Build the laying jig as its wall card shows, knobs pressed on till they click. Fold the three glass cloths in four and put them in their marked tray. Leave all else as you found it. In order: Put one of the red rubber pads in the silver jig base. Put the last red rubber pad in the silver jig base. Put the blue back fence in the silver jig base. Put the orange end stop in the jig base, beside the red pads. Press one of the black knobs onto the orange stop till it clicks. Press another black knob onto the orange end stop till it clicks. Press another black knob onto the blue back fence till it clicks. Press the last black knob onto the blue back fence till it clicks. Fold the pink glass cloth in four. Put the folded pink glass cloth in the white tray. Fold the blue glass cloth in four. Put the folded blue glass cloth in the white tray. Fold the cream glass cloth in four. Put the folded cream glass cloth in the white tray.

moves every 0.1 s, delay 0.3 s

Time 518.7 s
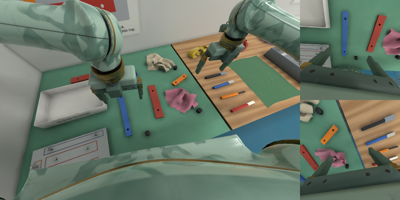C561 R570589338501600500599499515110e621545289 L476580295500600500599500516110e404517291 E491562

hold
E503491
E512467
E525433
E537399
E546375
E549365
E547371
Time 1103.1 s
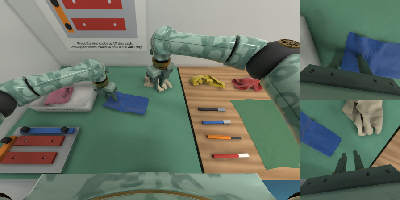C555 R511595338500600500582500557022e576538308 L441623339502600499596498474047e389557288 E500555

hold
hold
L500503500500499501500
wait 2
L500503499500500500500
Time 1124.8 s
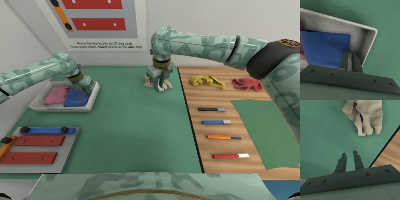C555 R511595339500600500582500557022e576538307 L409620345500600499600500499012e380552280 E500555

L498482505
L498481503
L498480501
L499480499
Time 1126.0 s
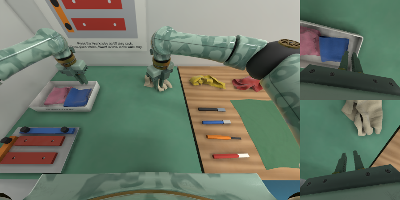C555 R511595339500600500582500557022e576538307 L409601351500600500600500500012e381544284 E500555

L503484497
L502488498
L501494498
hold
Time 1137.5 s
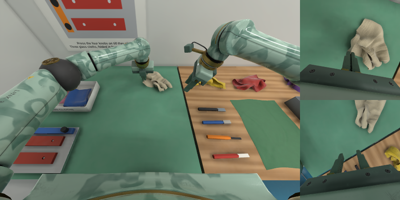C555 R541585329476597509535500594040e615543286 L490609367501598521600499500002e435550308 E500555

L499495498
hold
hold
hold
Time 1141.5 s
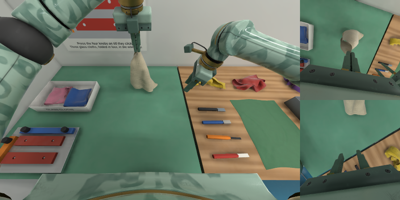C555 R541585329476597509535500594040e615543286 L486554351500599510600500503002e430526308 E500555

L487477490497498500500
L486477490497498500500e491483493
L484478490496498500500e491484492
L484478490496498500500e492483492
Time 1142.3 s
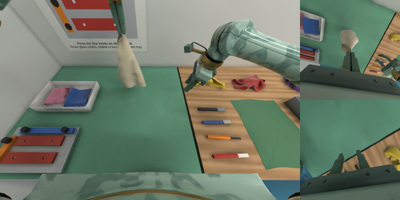C555 R541585329476597509535500594040e615543286 L476535343500600502600500507002e422508302 E500555

hold
hold
hold
hold
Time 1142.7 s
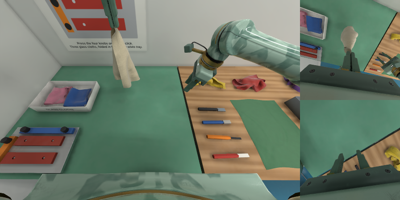C555 R541585329476597509535500594040e615543286 L473531341501600502600499508002e419501298 E500555

hold
hold
hold
hold
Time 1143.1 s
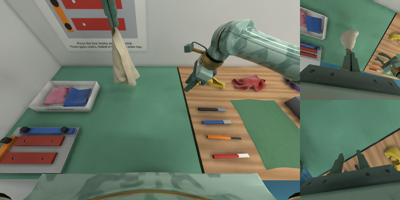C555 R541585329476597509535500594040e615543286 L473530341501600502600499509002e419501298 E500555

hold
hold
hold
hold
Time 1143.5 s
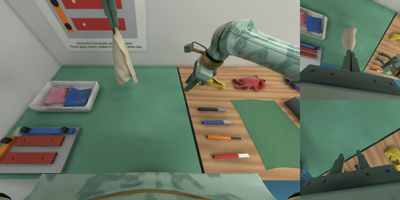C555 R541585329476597509535500594040e615543286 L473531341501600502600499509002e419501298 E500555

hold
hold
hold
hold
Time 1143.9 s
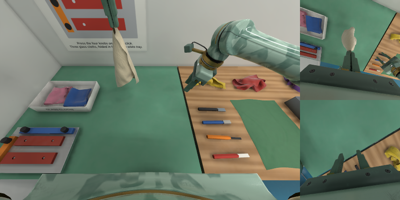C555 R541585329476597509535500594040e615543286 L473531341501600502600499509002e419501298 E500555

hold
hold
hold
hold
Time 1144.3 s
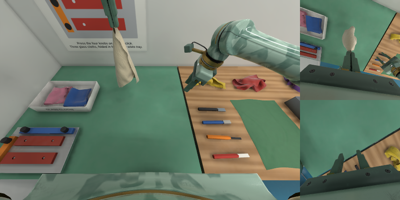C555 R541585329476597509535500594040e615543286 L473531341501600502600499509002e419501298 E500555

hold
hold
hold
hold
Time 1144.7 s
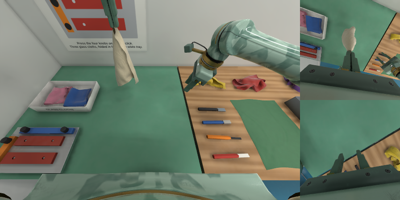C555 R541585329476597509535500594040e615543286 L473531341501600502600499509002e419501298 E500555

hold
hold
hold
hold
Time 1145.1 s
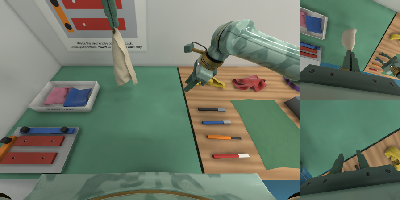C555 R541585329476597509535500594040e615543286 L473531341501600502600499509002e419501298 E500555

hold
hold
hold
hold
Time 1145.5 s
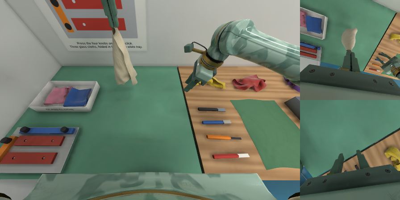C555 R541585329476597509535500594040e615543286 L473531341501600502600499509002e419501298 E500555

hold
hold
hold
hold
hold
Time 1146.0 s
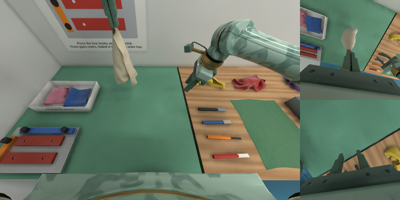C555 R541585329476597509535500594040e615543286 L473531341501600502600499509002e419501298 E500555

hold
R497499500502500504490
R493499500503501507500
R488498500505501511500
R485497501506501514500
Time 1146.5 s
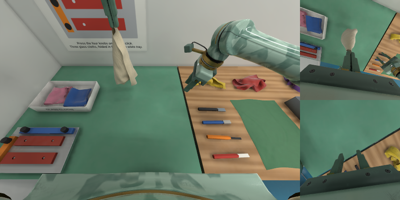C555 R541585329476597509534500594039e615543286 L473531341501600502600499509002e419501298 E500555

R483496501506501516500
R483496501507501516500
R484496501507502516500
R484496501507502516500
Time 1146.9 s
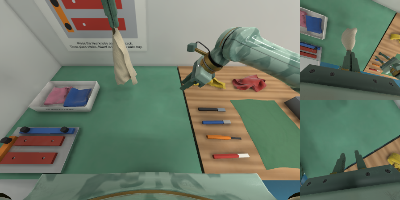C555 R536584330460590516536499593030e617547283 L473531341501600502600499509002e419501298 E500555

R483496501507502516500
R484496501507501516500
R484495501507501516500
R484495501507501517500
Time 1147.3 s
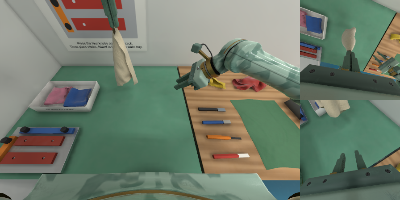C555 R529583330441577526538498592030e620553278 L473531341501600502600499509002e419501298 E500555

R485495501506502516500
R486495500506502516500
R485495500507501516500
R486495500507501516500
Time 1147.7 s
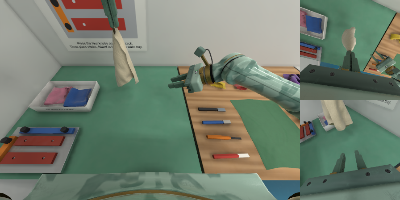C555 R522581331426558533540499592030e621560273 L473531341501600502600499509002e419501298 E500555

R489496500505501513500
R492496500504501509500
R495498500502501505500
hold
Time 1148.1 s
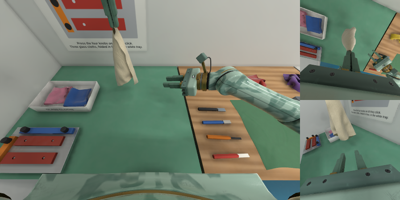C555 R516579331416537539542500591030e621567269 L473531341501600502600499509002e419501298 E500555

hold
hold
hold
R498500499501501501500 L499500499501499500500
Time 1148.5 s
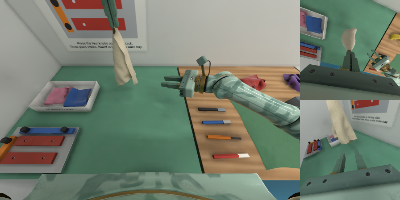C555 R514579331414531540543500590030e620571267 L473531341501600502600499509002e419501298 E500555

R496500498501503501500 L497500499503498499500
R493500496501505501500 L495500500504496498500
R490500496501506502500 L494500500504493498500
R489500495501506502500 L495499500503490498500
R490500496502506502500 L496498500502489498500
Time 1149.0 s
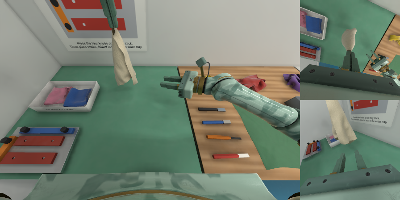C555 R513579331415530543545500589030e619572267 L472531341502600504599498510002e417502298 E500555

R491500496502507502500 L496498500501489498500
R491500496502507503500 L496498500500489498500
R490500496501507503500 L495498500500488498500
R490501497501507502500 L495498500500488499500
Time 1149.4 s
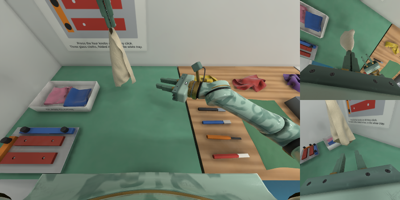C555 R509579330418527551553499585030e615580265 L470531341504600509597494524002e414502297 E500555

R489501498501507502500 L496498500500489499500
R489500498502506502500 L496498500500489498500
R489500498502506502500 L496498500501489498500
R489501498502507501500 L496498500501489499500
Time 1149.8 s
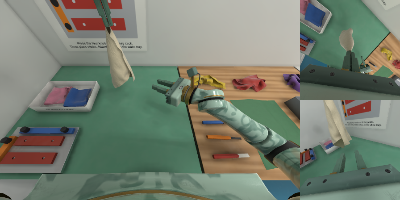C555 R505580328423523560561500579030e607591261 L468530342504599509591492540002e412500295 E500555

R488501499501507501500 L496498500500489499500
R488501500501507501500 L496498500500488498500
R488501501501506502500 L496498501501488498500
R488501501502506501500 L495498500501489498500e496499498
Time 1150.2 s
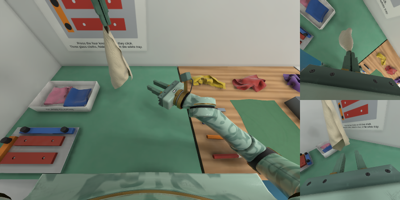C555 R500580328428519567568499573030e597600258 L467529342505599511583490554002e410499294 E500555

R487501501502506501500 L496497500500489498500e496500498
R487501501501507501500 L496498500500488498500
R500500500500500500500 L501500499500501500500
hold
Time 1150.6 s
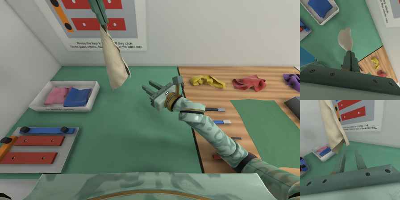C555 R495580328434516574574499567030e585607254 L465529342506599512573487567002e409498292 E500555

hold
hold
R500499499 L500499500
R500500500
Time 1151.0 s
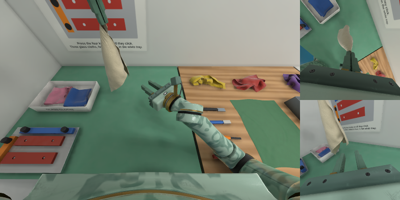C555 R495581329435516574575499566030e583608254 L465529342506599512572487568002e408498292 E500555

R500500500e506496505
Re510493509
Re511492511
hold
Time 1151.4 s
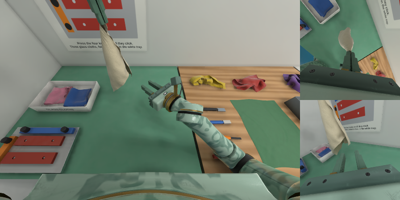C555 R495581329435516574575499566030e583608254 L465529342506599512572487568002e408498292 E500555

hold
hold
hold
hold
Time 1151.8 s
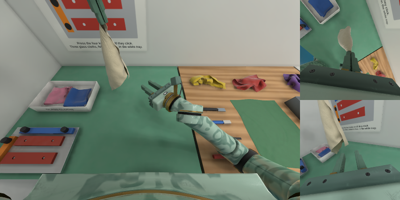C555 R495581329435516574575499566030e587605257 L465529342506599512572487568002e408498292 E500555

hold
hold
hold
hold
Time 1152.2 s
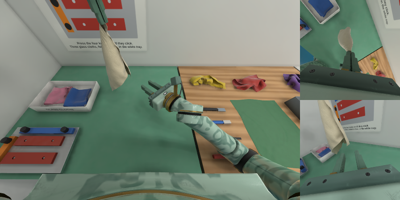C555 R495581329435516574575499566030e587605257 L465529342506599512572487568002e408498292 E500555

hold
hold
hold
hold
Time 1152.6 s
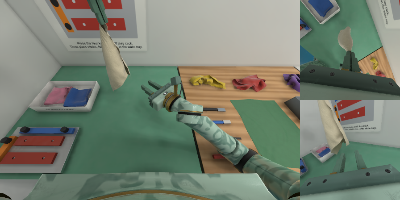C555 R495581329435516574575499566030e587605257 L465529342506599512572487568002e408498292 E500555

hold
hold
Re504496505
R499499499e515487516
Re523477526
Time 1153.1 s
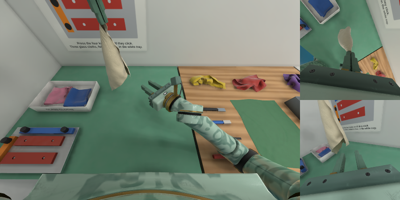C555 R495581329435516574575499566030e587605257 L465529342506599512572487568002e408498292 E500555

Re524472530
Re522470530
R500500499e519468529
Re516467528
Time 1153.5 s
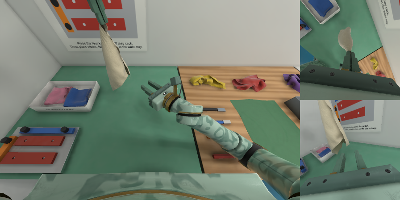C555 R494580329435516574575499566030e592600263 L465529342506599512572487568002e408498292 E500555

Re513465528
Re510464527
R499500500e507463526
R499500499e503464524
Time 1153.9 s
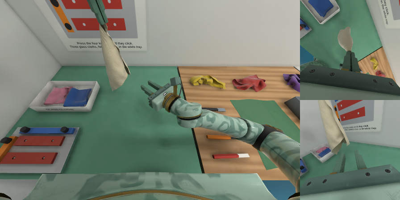C555 R495581329435516574575499566030e600588275 L465529342506599512572487568002e408498292 E500555

Re502475516
hold
hold
R500499500
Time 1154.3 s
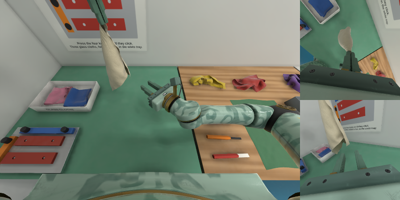C555 R495581329435515575575499566030e602573285 L465529342506599512572487568002e408498292 E500555

hold
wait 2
R497499501 L500499499500498500500
R494499504499500499500 L501498499500495500500
R490499507 L501498499501492499500
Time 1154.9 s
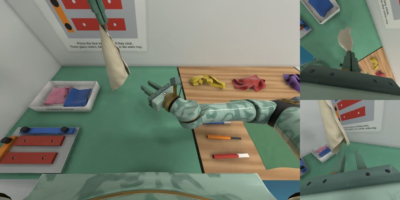C555 R495581329435516574575499566030e602570287 L465529342506599512572487568002e408498292 E500555

R487499508 L502497498501490498500
R485500509499501500500 L501497498501489498500
R486499509 L502496498501488499500
R486499510499501499500 L502496498500488499500
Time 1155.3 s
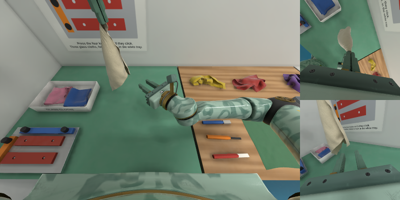C555 R492581331435517574575499566030e600570289 L465528342506599513566486574002e408497292 E500555

R486498509499501499500 L502497498500489498500
R489499507e488496509 L501498499501491498500
R492499505499500500500 L501498499501493499500
R496500503 L501498499
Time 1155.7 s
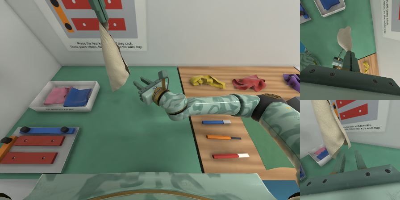C555 R485580336436519575576499565030e593571292 L466527342506599515552484584002e409494290 E500555

R499499501
hold
hold
hold
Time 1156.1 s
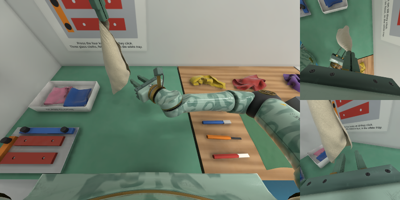C555 R483580338437519575576500565030e590569295 L466526341506598516545483588002e409493289 E500555

hold
hold
hold
hold
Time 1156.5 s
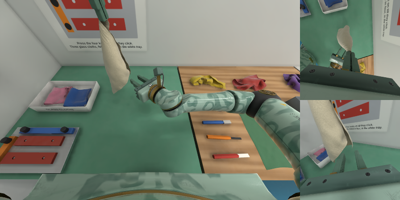C555 R483580338436519575576500565030e590569295 L466526341506598516545483588002e409493289 E500555

hold
hold
hold
hold
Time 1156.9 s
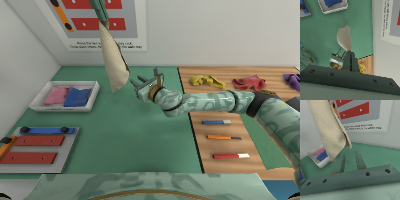C555 R483580338437519575576500565030e590569295 L466526341506598516545483587002e409493289 E500555

hold
R497500502
R494501506
R491501510
R489502513
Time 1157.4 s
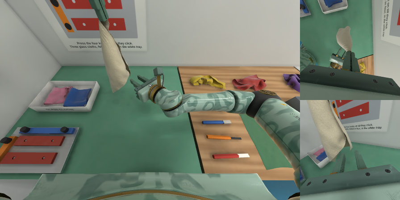C555 R483580338437519575576500565030e590569295 L466526341506598516545483587002e409493289 E500555

R488502514
R488503514
R488503514
R488502513
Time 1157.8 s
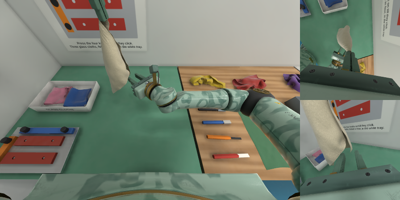C555 R479581343437519575576500565030e586569297 L466526341506598516545483587002e409493289 E500555

R491502511e489496505
R494501507
R497500504
hold
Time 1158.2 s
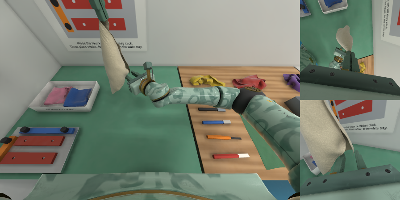C555 R473582349437519575576500565030e581569299 L466526341506598516545483587002e409493289 E500555

hold
hold
hold
hold
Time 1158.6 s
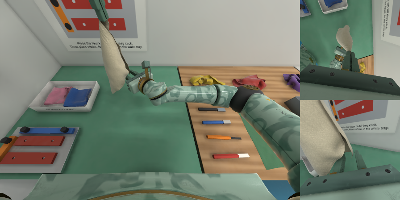C555 R472583350437519575576500565030e579568300 L466526342506598516545483587002e409493289 E500555

hold
hold
hold
hold
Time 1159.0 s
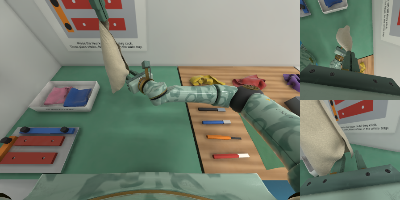C555 R472583350437519575576500565030e579568300 L466526342506598516545483587002e409493289 E500555

R499500501500500500486
R499500504
R499499505
R500499505
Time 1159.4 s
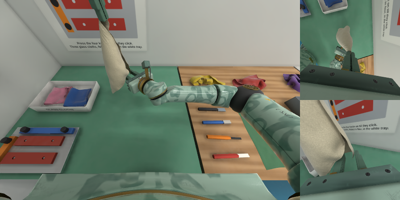C555 R472583350437519575576500565029e579568300 L466526342506598516545483587002e409493289 E500555

hold
hold
hold
hold
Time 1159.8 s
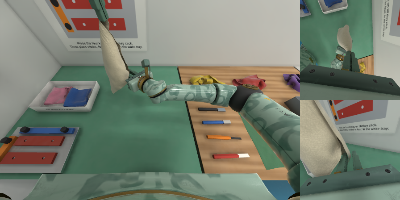C555 R472583352437519575576500565016e578568300 L466526342506598516545483587002e409493289 E500555

hold
hold
hold
hold
